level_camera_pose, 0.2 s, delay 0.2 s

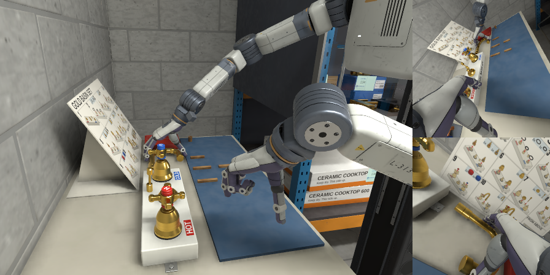R -141 402 871, 1 100 -2, -98 1 -21, 96, tips 15 -26 115, 21 112 121, 4 110 124, -12 109 121, -28 106 101. L 97 289 430, 0 100 0, 67 0 -74, 96, tips 15 13 123, 24 -106 124, 6 -106 125, -10 -40 66, -21 -39 60. Base. Camera 416, 1 35 94, 100 -2 0
R465601468501600498402501479096t500500500i500500500m500500500r500500500l500500500 L524572357500600500567500426096t500500500i500500500m500500500r500500500l500500500 B500500500

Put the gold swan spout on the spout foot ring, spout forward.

R465601468502600498402501479096t501535509i499479506m500491500r500494501l500497502
